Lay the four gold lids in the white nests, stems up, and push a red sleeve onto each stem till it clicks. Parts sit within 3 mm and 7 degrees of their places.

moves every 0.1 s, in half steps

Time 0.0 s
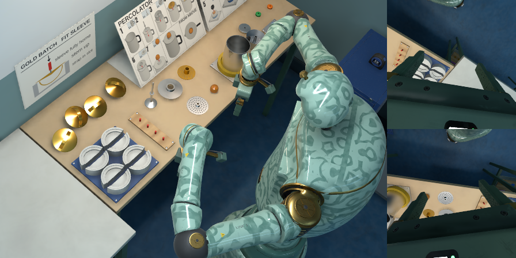C557 R595886533501600500469500405110e638839590 L544865444500600499469500405110e542817372

hold
B501502499
B504508495
B508515489
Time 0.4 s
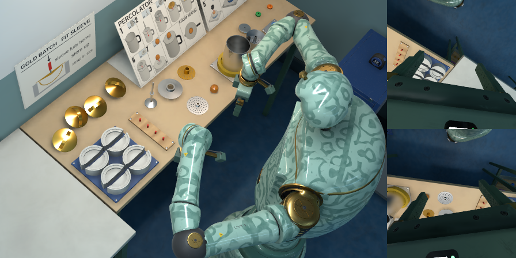C557 R595886532501600500468500405110e638839589 L543865443500600499468499405110e540817371

B512522484
B516529480
L498500498 B520535475
B523541471
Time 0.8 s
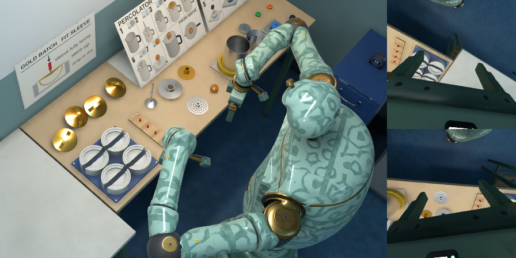C557 R588886525501600500462500408110e636839580 L531865439500600499462499408110e525817368

B526545468
B528548466
B529551464
B530553463
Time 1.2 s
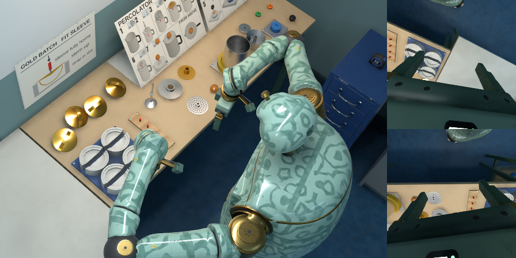C557 R578887514501600500452500412110e631839564 L511865435500600499452499412110e499817365

R500498498 B530552463
B530551464
B529550465
B527546467
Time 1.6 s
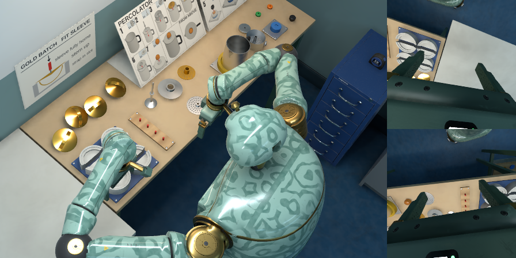C557 R565886504501600500443501418110e624839549 L490865434500600499443500418110e471817365

B524542470
B521538474
L504498501 B517532478
B514525483
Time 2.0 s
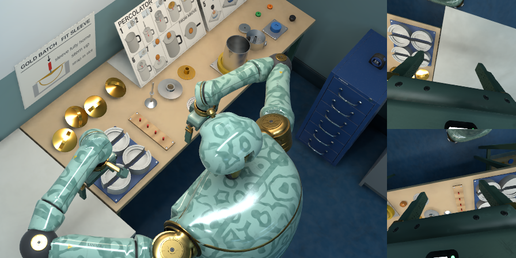C557 R556886498501600500437501422110e618839537 L476865433500600499437500422110e451817367

B510518488
B506510493
hold
hold
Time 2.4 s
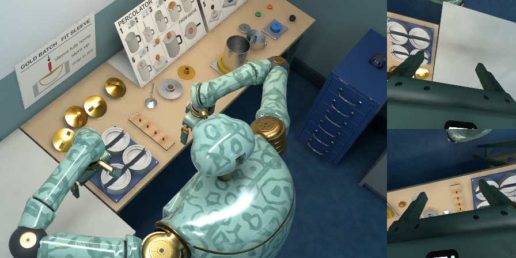C557 R554886497501600500436501423110e615839534 L473865434500600499436500423110e444817368

hold
hold
hold
hold
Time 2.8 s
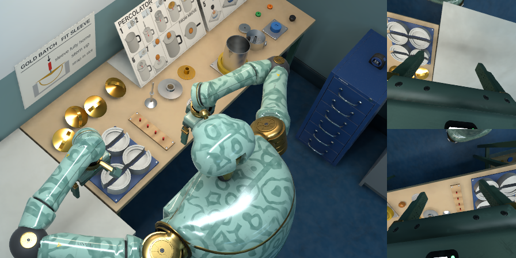C557 R554886497501600500436501423110e615839534 L473865434500600499436500423110e444817368

hold
R479498502500506502460 L493500503504504499460
R451496502497514504460 L484504507509508496460
R420496504497524505460 L471508512516512493460
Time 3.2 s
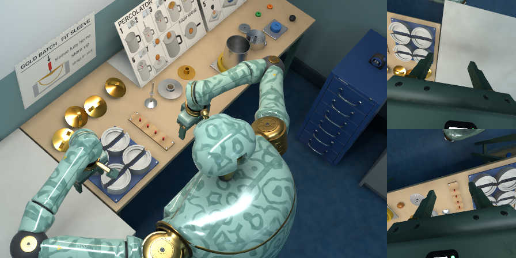C557 R547886498499600499430499428056e611840535 L471866435503600504433505426065e444819366

R398494507496530509466 L461508518520518490460
R388494507496534509500 L455508519525522489460
R386494507494534509500 L453508521527522489488
R384492508496534511500e417514489 L453508521527522487500
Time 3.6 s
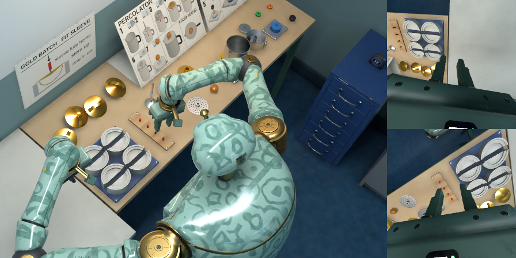C557 R522885500493600496415492448036e592841535 L461868440513597521423523440024e444829359

R386492509496534511500e420516483 L452508523527524487500
R386494509496534511500 L454508523529524488500
R386494509496536511500 L455508521529522490500
R386492509496536511500 L457506520527522489500
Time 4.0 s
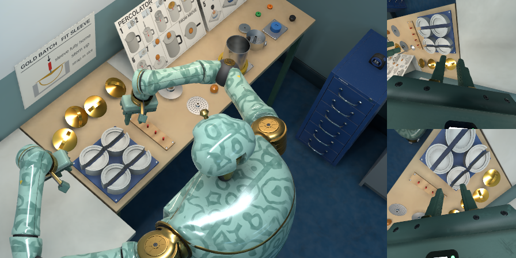C557 R498884502486599496405485472036e574843531 L451870445527589536418541461024e446837355

R386492509495534513500 L461504518525520489500
R385492511497534514500 L470504514518514492500
R385492511498534512500e422502453 L482502508511510496500
R385492511496534511500 L493500503506504499500
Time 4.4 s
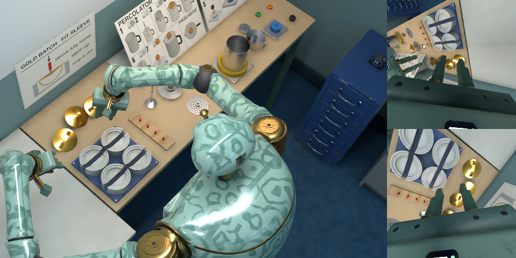C557 R472883504478598497403478498036e557843522 L445871447536583543417550475024e446842356

R385492511496534511500 L498500500
R385492511497534514500
R390492510497534514500
R412494508498528510500
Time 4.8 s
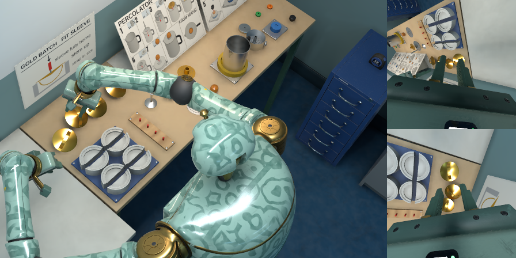C557 R449882506471596500407472522036e538838506 L445871447536583544417550475024e446842356

R440496506500520508500
R469496504501510506500
hold
hold
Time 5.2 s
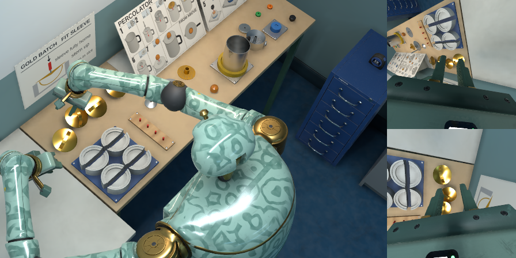C557 R443882506469595502409470528036e532834497 L445871447536583544417549475024e446842356

hold
hold
R500508500e498512500 L500508500
R500522500e498534502 L502520500e498520502
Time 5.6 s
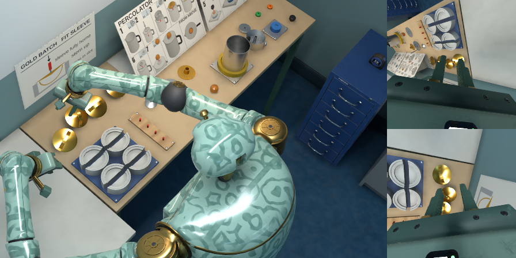C557 R443883506469595502409470528036e532835497 L445872447536583544417549475024e446843356

R500536500e497554505 L502534502e494532501
R500546502e496564507 L500546502e492538498
R500550502e496564507 L500550500e492540498
R500544500500500500500e496558509 L500544498500502500500e492538498
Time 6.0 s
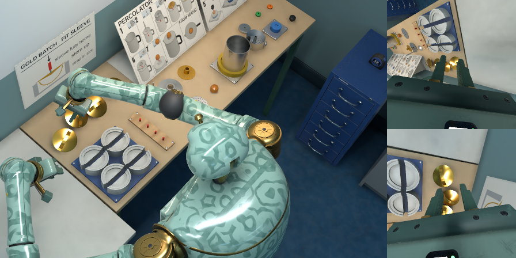C557 R442894507469595501409470528036e531848498 L445882448536583543417550475024e445851356

R502538498e496556511 L500538498e492538500
R502538498e498556510 L500538500e492538500
R500534500e496550509 L500532500e492534498
R500536500e496550509 L502534498e492534498
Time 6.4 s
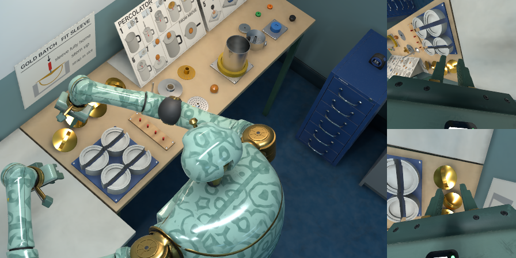C557 R442902507469595502409470528036e531860501 L445890448536582543417550476024e444859356

R502534500e496552509 L502534498e492534498
R502534498e496552509 L500534500e492534498
R500534498e494550509 L500534500e492536500
R502534500e494550509 L502532500e490536500
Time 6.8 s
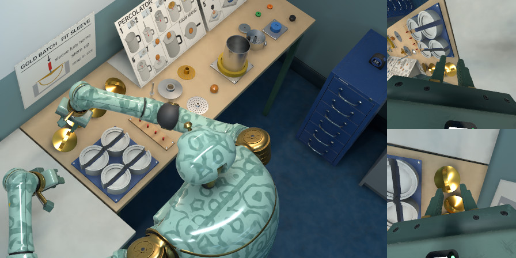C557 R442910506469595502409470528036e530871503 L445898448537583543417550476024e442866355

R502532500e494552509 L502532498e490534498
R502532498e494554507 L502534498e491534496
R500526498e492552507 L502528498e490532498
R500512498e491540506 L502514498e490524498
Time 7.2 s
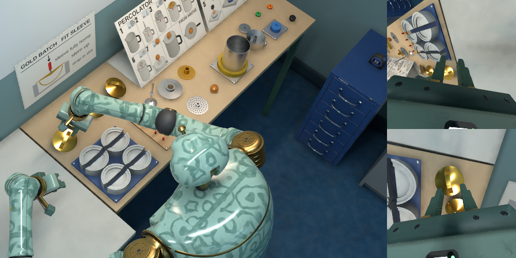C557 R443916507469595502409469528036e529883505 L445905447536583543417550475024e440874354

Re494520501 L502500498
R502496498
hold
hold
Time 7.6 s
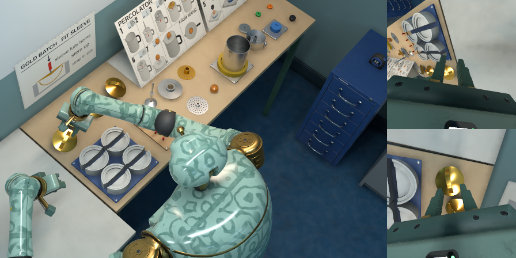C557 R443915506469595502409469528036e529886505 L445904447536582543417550476024e439875354

hold
R500516500500502500500
R498530500
R496544499498502498500
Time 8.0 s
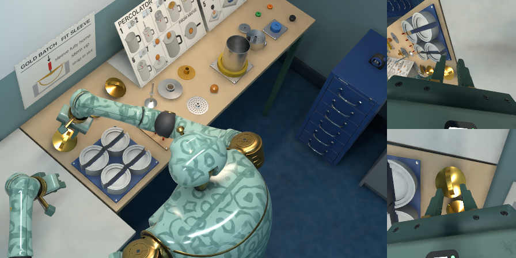C557 R442920506469595502409470529036e529887504 L445904447537582543417550476024e439875354

R494552501498502498500 L500500500
R492546500
R492536500
R494524499
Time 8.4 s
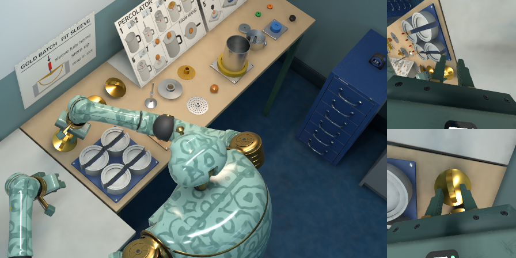C557 R440930507470595501409471530036e528889502 L445904447537582543417550476024e439875354

R496514499
R498506500
hold
hold
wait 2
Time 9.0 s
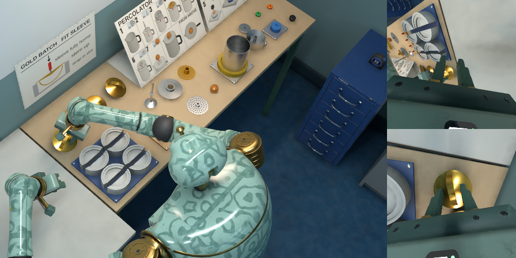C557 R440931506470595501409471530036e528889501 L445904447537582543417550476024e439875354

R502498500500502500464
hold
R500500500500500500500
hold
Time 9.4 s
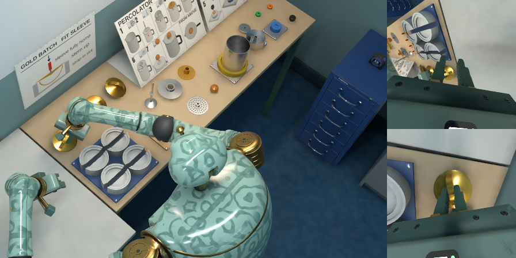C557 R440931507470595502409471530012e528889501 L445904447537582543417550476024e439875354

R500486498501494504500 L502500500
R498462498502486511500 L504498503501498496500
R498452498501480516500 L507496508504498493500
R501460496501480516500 L510494510506498489500
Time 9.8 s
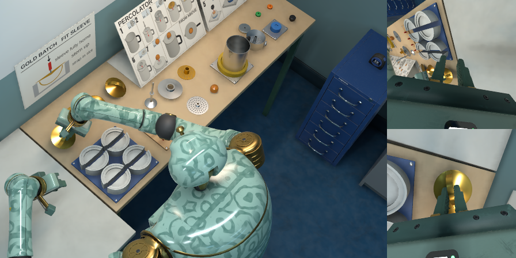C557 R440924506461592499410463520012e530890504 L446904449539580545419553476024e439875355

R505464495502476521500 L517492518508496483500
R508458493502466527500 L524488530512492474500
R516458491504458531500 L529484537515492466500
R523464486503458533500 L531482539518492463500
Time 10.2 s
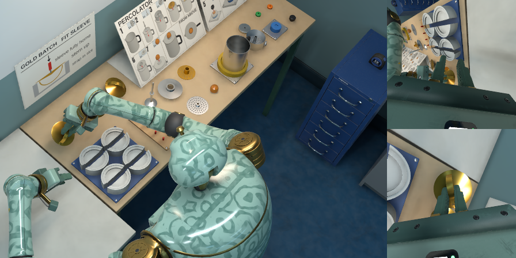C557 R442915505445583488417444496012e538896510 L451901455552566554433571477024e440879356

R530470484503458533500 L529482539518490463500
R535472481503458533500 L529480539518490463500
R535472481503458533500 L529480539518490463500
R537474481503456533500 L529482539518490463500
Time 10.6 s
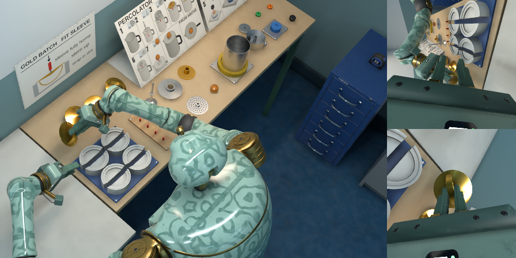C557 R449909501432567471439426471012e549904514 L457898464563542566458589484024e441886359

R537474481503456533500 L527482536518490463500
R539474482501456535500 L527480536518492461500
R539472482501456535500 L525480536518492463500
R539472482503458533500 L523482536516490464500e526554522
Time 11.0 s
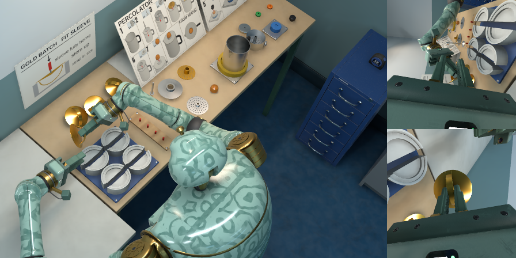C557 R458903497430550449472415455012e558910516 L463893472566515574485599494024e445895362

R541472482503458533500 L520484531513492468500e532558521
R541474480503458533500 L514488521511494478500e527546518
R543474480503456533500 L508494512507496487500e518528510
R543474480503456533500
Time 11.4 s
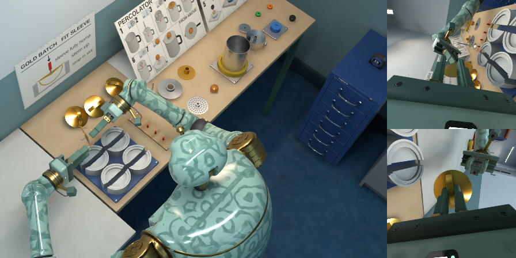C557 R467898493439535429510414449012e562912516 L465891476564500577500600500024e450905366

R543472482501456533500
R544474483501456533500
R540476484502462529500
R531482488501470523500
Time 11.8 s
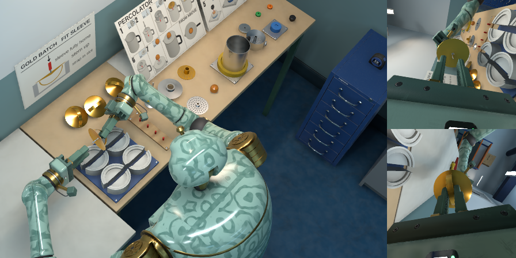C557 R476893489455524414543421456012e562911516 L465891476564500577500600500024e451905366

R518490492501482515500
R507496495501492506500
R502498498
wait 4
L502498498
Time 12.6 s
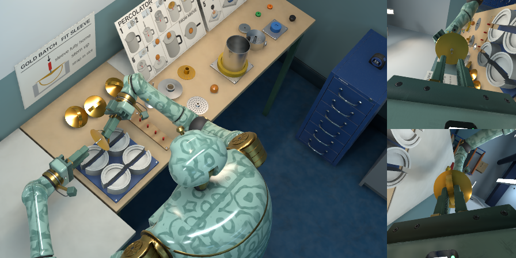C557 R477892489459522411549423458012e561911517 L465891476564500577500600500024e451905366

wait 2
L502498500
hold
L504498501
L514500513
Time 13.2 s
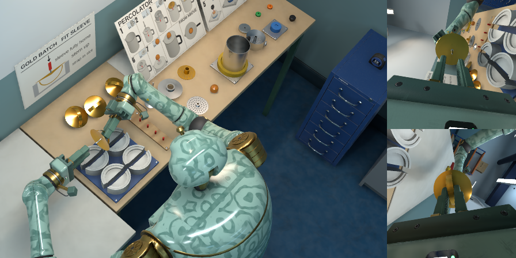C557 R477892489459522411549423458012e561911517 L466891477564500577500600500024e451905366

L525500526500502502500
L533500536498502502500
L536500540
L528500530
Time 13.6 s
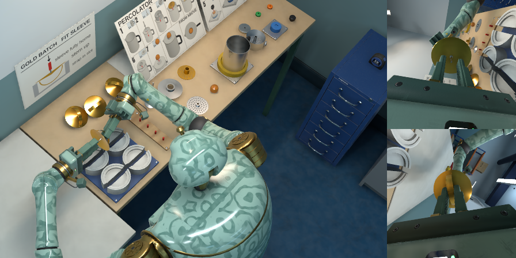C557 R477892489459522411549423458012e561911517 L473892485565501576499600499024e451906373

L517498518500500502500
L509498508
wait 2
L500500498
hold
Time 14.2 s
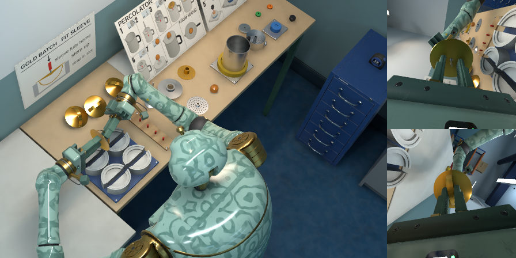C557 R477892489459522411549423458012e561911517 L474892486565502576499600499024e451906375

hold
L500498498500500500476
hold
hold
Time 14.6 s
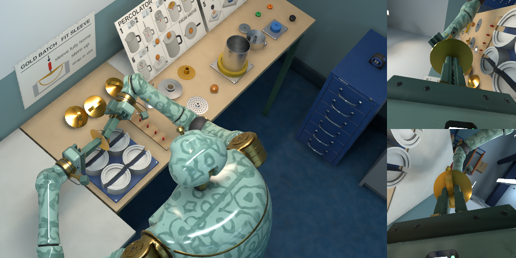C557 R477892489459522411549424458012e561911517 L474892486565502576499600499002e451906375

L502500500
hold
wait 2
R500498498500500500524
hold
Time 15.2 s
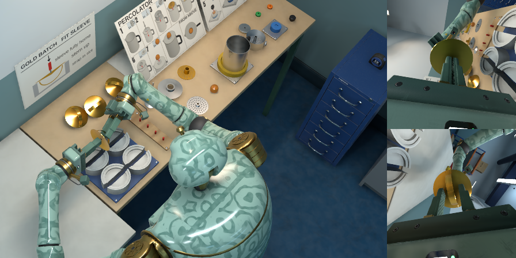C557 R477892489459522411549423458036e561911517 L474892486565502576499600499002e451906375

hold
hold
R506496511 L497498495500500502500
R516492530 L490500488496502507500
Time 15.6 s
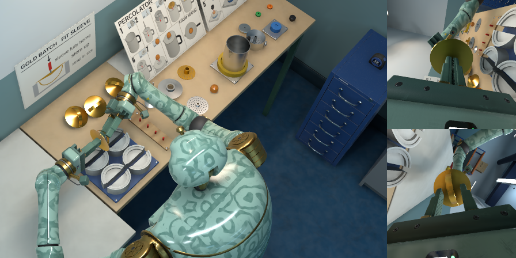C557 R478891490459522411549423458036e562910517 L474892486565503576497600498002e451906375

R513494537503504496500 L495502485493506513500
R498502530506512491500 L506508489492510519500
R482512529510522484500e503496505 L516516491488514526500
R470520535513532478500 L523522488482518537500
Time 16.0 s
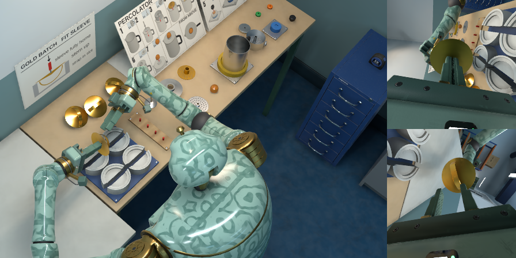C557 R476893498451531418537422449036e564908520 L475895483569520569480598491002e447901375

R465524542516540473500 L525524487478520545500
R466526544518542471500 L523526486478522546500
R466524546518542471500 L522526484478522546500
R466524546518544471500 L522526484478522546500
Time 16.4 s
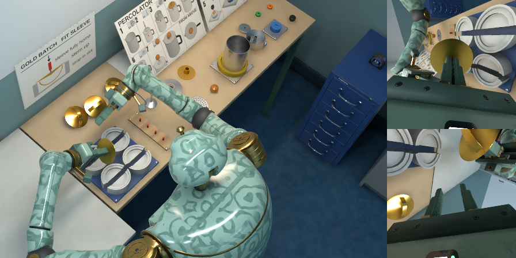C557 R468899508439552441501426433036e564905523 L480901480566554552446582482002e442889380

R467524548520544472500 L522526484478522546500
R469524549520542474500e480478508 L522524484478522546500
R469524549518542473500e472476504 L520522484478522548500
R470524547518544471500e469470504 L517522485478520548500
